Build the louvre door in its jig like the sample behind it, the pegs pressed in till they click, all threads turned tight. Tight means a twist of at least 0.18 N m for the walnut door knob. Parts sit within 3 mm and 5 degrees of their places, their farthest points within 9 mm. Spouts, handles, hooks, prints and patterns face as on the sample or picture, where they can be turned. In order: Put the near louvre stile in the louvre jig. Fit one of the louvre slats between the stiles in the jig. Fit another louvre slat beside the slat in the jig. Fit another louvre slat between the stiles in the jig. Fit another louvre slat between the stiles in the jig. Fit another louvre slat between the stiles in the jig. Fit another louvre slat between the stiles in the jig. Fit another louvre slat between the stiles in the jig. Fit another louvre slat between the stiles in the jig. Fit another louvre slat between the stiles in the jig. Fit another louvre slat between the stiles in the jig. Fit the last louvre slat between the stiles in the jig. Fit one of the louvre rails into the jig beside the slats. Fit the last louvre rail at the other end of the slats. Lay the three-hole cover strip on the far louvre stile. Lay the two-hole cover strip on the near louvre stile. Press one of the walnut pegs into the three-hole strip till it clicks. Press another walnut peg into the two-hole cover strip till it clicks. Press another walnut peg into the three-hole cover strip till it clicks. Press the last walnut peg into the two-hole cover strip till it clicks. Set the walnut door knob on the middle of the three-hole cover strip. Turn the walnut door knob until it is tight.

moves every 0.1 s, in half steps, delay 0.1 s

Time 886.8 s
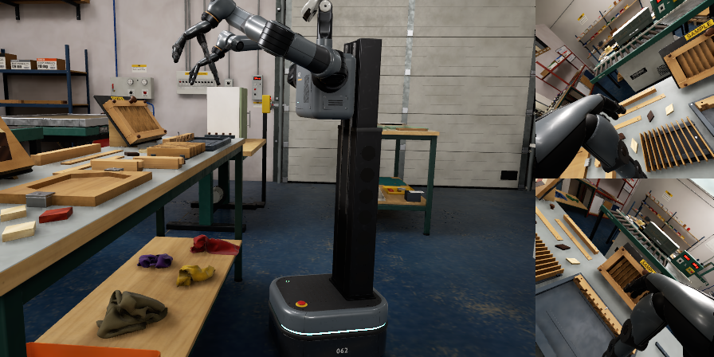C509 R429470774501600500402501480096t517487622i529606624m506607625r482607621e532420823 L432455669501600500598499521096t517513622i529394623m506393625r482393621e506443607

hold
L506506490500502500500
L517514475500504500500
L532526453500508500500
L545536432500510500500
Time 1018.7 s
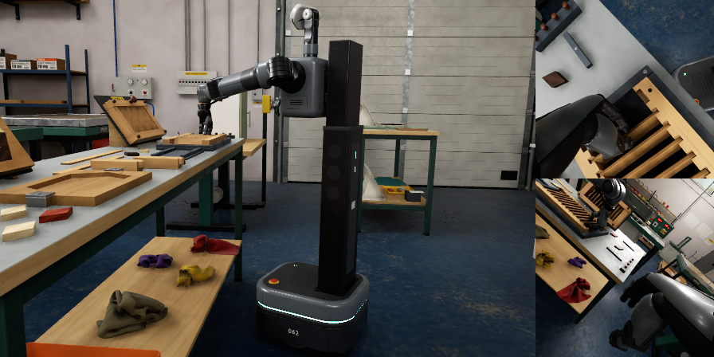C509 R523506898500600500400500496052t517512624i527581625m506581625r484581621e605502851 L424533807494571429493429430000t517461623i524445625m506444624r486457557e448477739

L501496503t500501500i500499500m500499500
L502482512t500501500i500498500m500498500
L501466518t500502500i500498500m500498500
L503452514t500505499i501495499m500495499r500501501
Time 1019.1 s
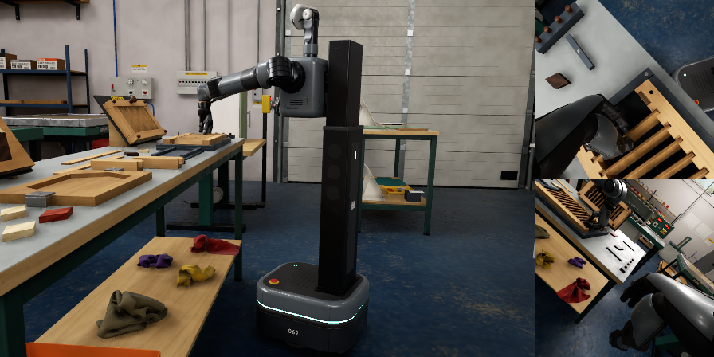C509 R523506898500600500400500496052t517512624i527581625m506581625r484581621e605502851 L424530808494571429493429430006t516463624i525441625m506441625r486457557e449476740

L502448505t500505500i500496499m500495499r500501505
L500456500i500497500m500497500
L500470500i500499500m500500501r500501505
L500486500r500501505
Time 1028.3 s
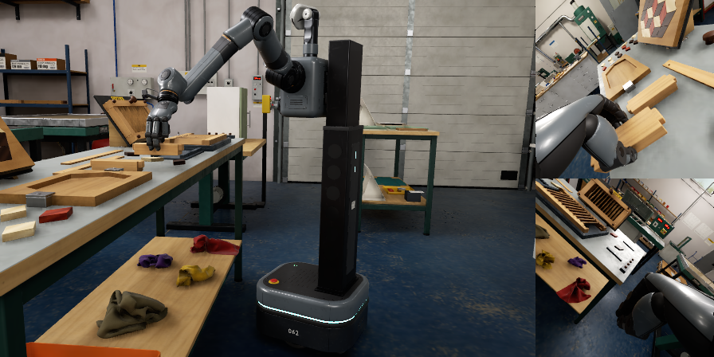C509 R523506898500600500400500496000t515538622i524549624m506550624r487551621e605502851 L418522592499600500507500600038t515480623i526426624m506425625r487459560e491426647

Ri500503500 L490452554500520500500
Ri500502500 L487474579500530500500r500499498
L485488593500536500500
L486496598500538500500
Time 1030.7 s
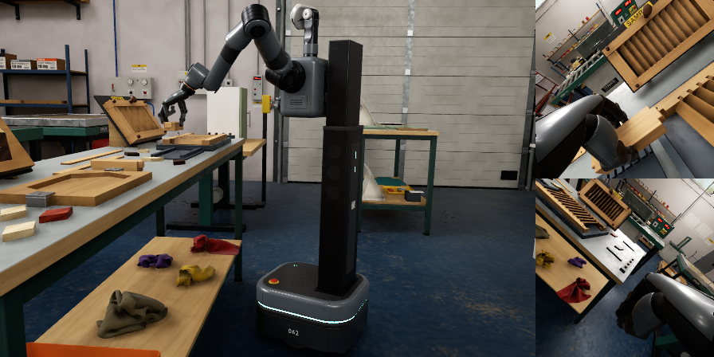C509 R523506898500600500400500496000t515538622i524549624m506550624r487551621e605502851 L406513709500600500599500490038t517480624i526425624m506426624r486457556e490424648

L502498590500536500500
L504498590500536500500
Ri500503500 L506498591502538501500
Ri500503500 L506498589502538501500
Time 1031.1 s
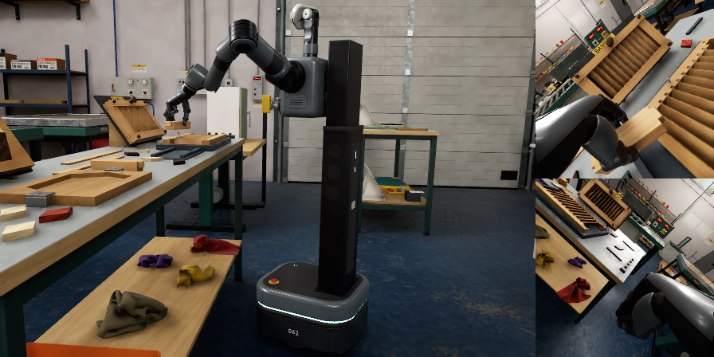C509 R523506898500600500400500496000t515538622i524549624m506550624r487551621e605502851 L407513729500600500593500463038t517480624i526425624m506426624r486457556e479436647

Ri500503500 L508500590500538500500
Ri500503500 L508498592500538500500
Ri500503500 L508498590502538501500
Ri500503500 L511498589502538501500
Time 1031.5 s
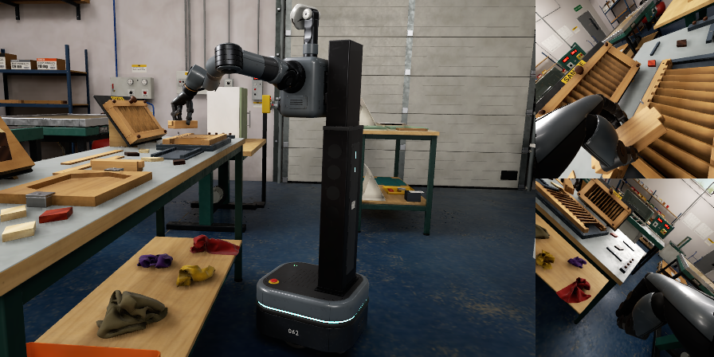C509 R523506898500600500400500496000t515538622i524549624m506550624r487551621e605502851 L408513746501600500580499441038t517480624i526425624m506426624r486457556e466454650

Ri500503500 L514498588500536500500e450548548
Ri500503500 L515498590499536502500e451542556
Ri500503500 L516498591499538502500e453536563
Ri500502500 L519498590502538501500
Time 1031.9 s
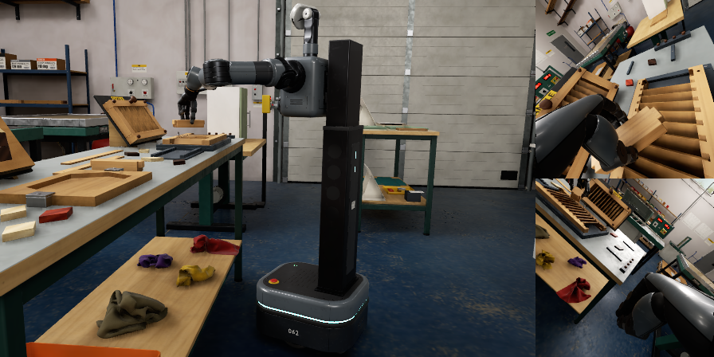C509 R523506898500600500400500496000t515538622i524549624m506550624r487551621e605502851 L411513768500600500558500418038t517480624i526425624m506426624r486457556e455466661

L520498588502536501500
L521496586500536500500
Ri500503500 L522498587500538500500t505455481m500524491
Ri500503500 L525498591500538500500
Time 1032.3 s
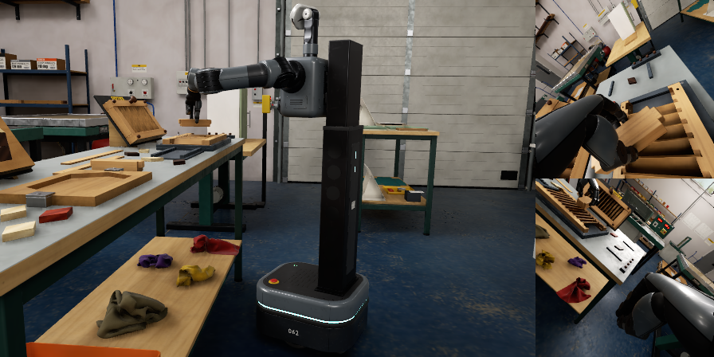C509 R523506898500600500400500496000t515538622i524549624m506550624r487551621e605502851 L416513788500600500532499405038t517480624i526425624m506426625r486457556e446472676

Ri500503500 L525498591502536501500
Ri500503500 L527498587502536501500
Ri500503500 L524498577500532500500
Ri500503500 L521502565500528500500
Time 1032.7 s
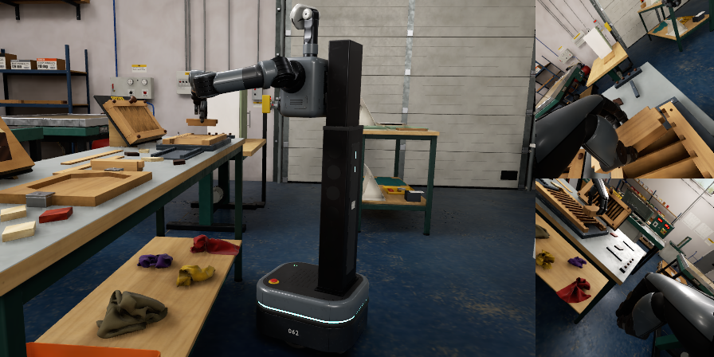C509 R523506898500600500400500496000t515538622i524549624m506550624r487551621e605502851 L421514807500600500505500400038t516480624i526426624m506425625r486457556e441476694

Ri500503500 L514518545502520501500
Ri500503500 L507532525502510501500
Ri500503500 L502532510502504501500
Ri500503500 L501524503
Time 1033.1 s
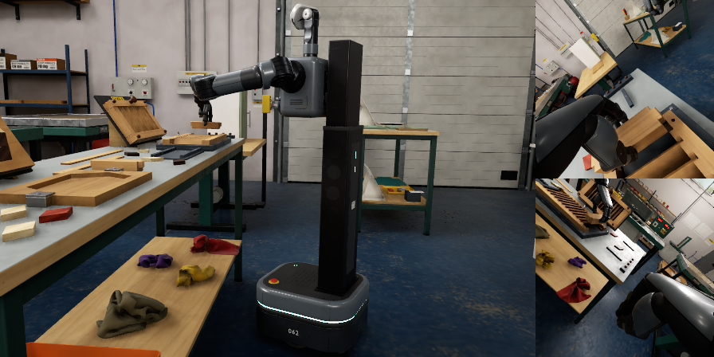C509 R523506898500600500400500496000t515538622i524549624m506550624r487551621e605502851 L424519816500600500492500400038t516480624i526426624m506425625r486457556e440478705

Ri500502500 L501514498500500500500
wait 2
Ri500503500
Ri500503500 L500498500
Ri500503500
Ri500503500 L500498500499500497500
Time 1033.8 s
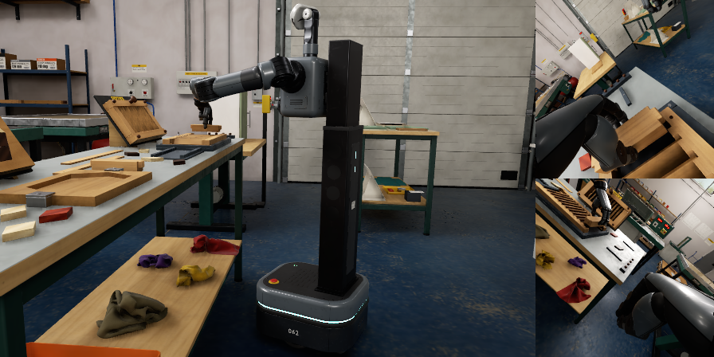C509 R523506898500600500400500496000t515538622i524549624m506550624r487551621e605502851 L424521816500600500492500400038t516480624i526426624m506425625r486457556e441479705

Ri500503500 L501498498499500493500
Ri500503500 L499500497500500489500
Ri500503500 L499502497498500488500
Ri500503500 L499506497499498491500
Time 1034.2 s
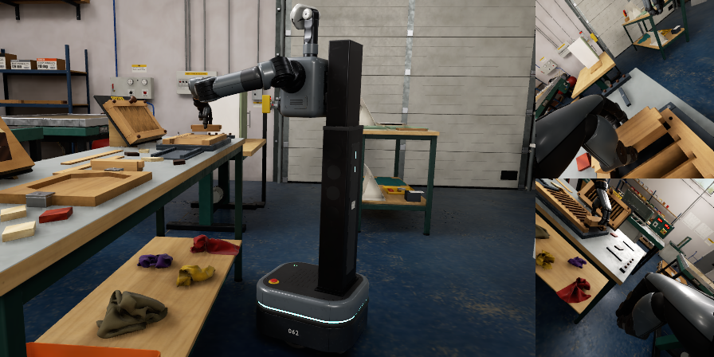C509 R523506898500600500400500496000t515538622i524549624m506550624r487551621e605502851 L424521816505600500492500400038t516480624i526426624m506425625r486457556e441480706

Ri500503500 L498510499e499500502
Ri500502500 L496512498e498496499
L494504500500500500500e499498502
L496502498499500502500
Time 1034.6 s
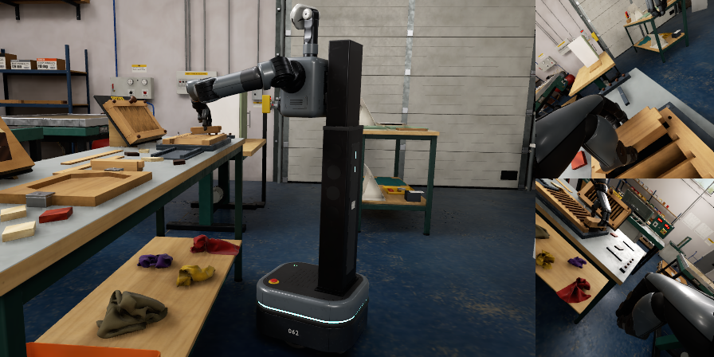C509 R523506898500600500400500496000t515538622i524549624m506550624r487551621e605502851 L424524815509600499493500400038t516480624i526426624m506425625r486457556e441480706

Ri500503500 L500502500500500506500
Ri500503500 L503504499501500509500
Ri500503500 L503504499501500509500
Ri500503500 L503504499
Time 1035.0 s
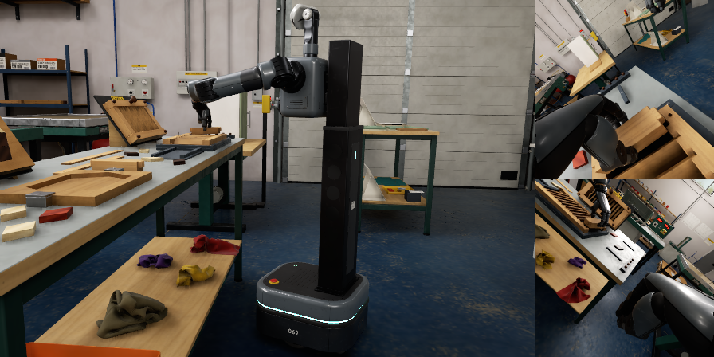C509 R523506898500600500400500496000t515538622i524549624m506550624r487551621e605502851 L423524815506600499493499400038t516480624i526426624m506425625r486457556e441480706

Ri500503500 L503504499501500503500
Ri500503500 L500506500
Ri500503500 L500512500
Ri500503500 L500514500
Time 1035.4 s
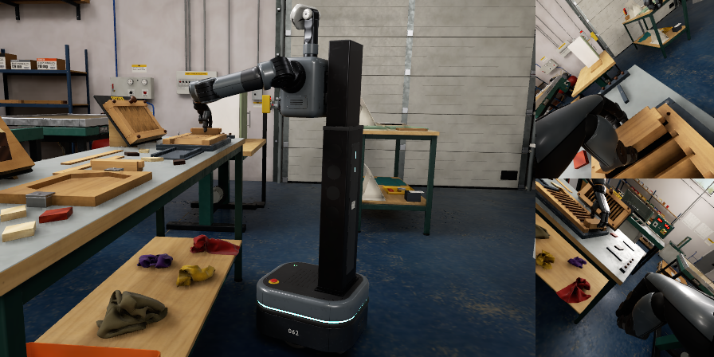C509 R523506898500600500400500496000t515538622i524549624m506550624r487551621e605502851 L424525815503600500493500400038t516480624i526426624m506425625r486457556e441481705

Ri500503500 L498516499
Ri500503500 L498518499
Ri500503500
Ri500502500
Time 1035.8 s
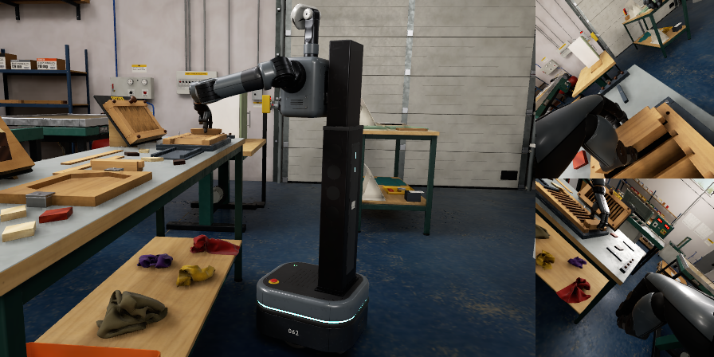C509 R524506898499600500400499496000t515538622i524549624m506550624r487551621e605502851 L424526815502600500493500400038t516480624i526426624m506425625r486457556e441481705

hold
Lt507455481
Ri500503500 L498512499t503475494i499513498m500513497
Ri500503500 L498504499t499500500i500501500m500501500
Ri500503500 L498500499t500501500i500499500m500499500
Ri500503500 L498500499t500501500i500499500m500499500
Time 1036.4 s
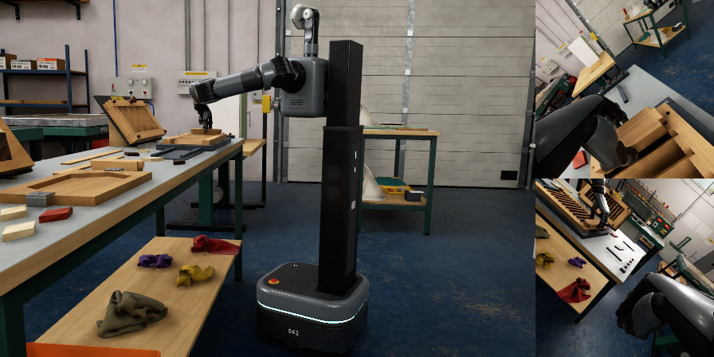C509 R523506898500600500400500496000t515538622i524549624m506550624r487551621e605502851 L424526815503600500493500400041t516482624i526425625m506425625r486457556e441481705

Ri500503500 L498488499t500501500i500498500m500498500
Ri500503500 L501468498t500502500i500497500m500498500
Ri500503500 L501452498t500509499i501491500m500492499r500502504
Ri500503500 L500442500i501491500m500491499r500501505
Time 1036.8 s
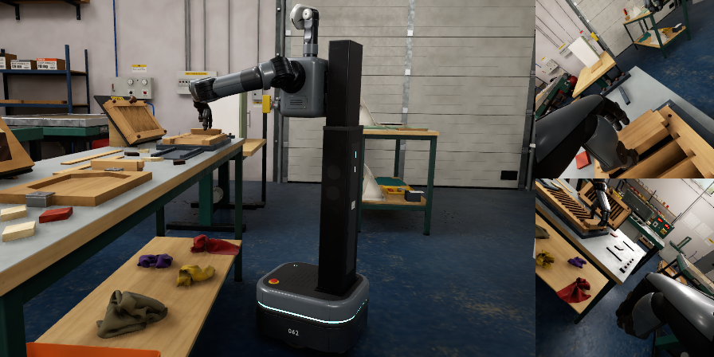C509 R523506898500600500400500496000t515538622i524549624m506550624r487551621e605502851 L424522815503600500493500400046t516484624i526422625m506422625r486457556e441480705

Ri500503500 L502446501t500505500i501494500m500494500r500501505
Ri500503500 L502460501i500499500m500500501r500501506
Ri500502500 L500476500i500503500m500502500r500501505
Lt501499500r500501504
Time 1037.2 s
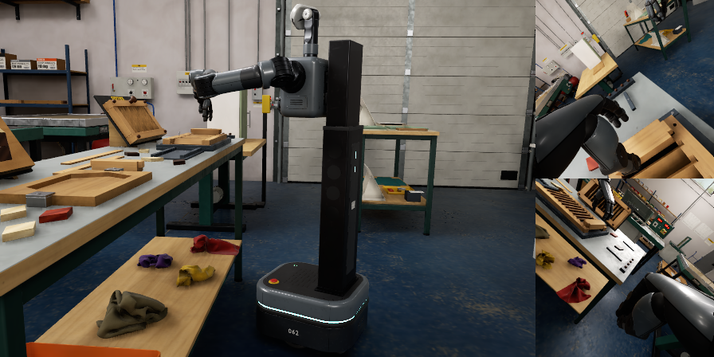C509 R523506898500600500400500496000t515538622i524549624m506550624r487551621e605502851 L424512815503600500493500400059t516491624i527415625m506416625r487459563e440476706

Li500502500r500501503
Ri500503500
Ri500503500
Rt501502500i500501500m500501500
Rt500491502i502519504m500507502r500497497
Rt499476503i503537504m500528504r501486483
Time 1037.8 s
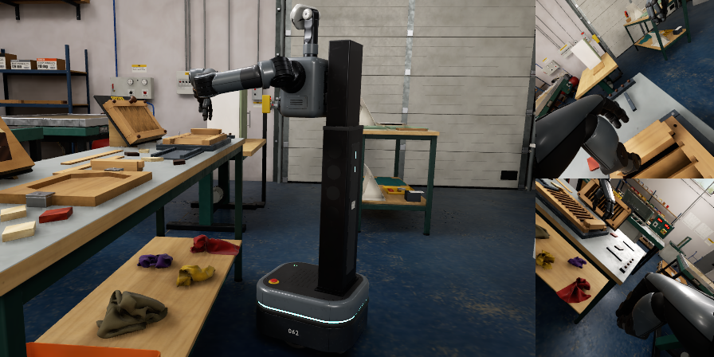C509 R523506898500600500400500496000t515538623i524549624m506550624r487551621e605502851 L424511815503600500493500400057t517490623i527417625m506417624r487460567e440475706

Rt499459501i505549501m500540503r501483462
Rt501455497i504543496m500547498r500492453
Rr499502464
Ri501514496
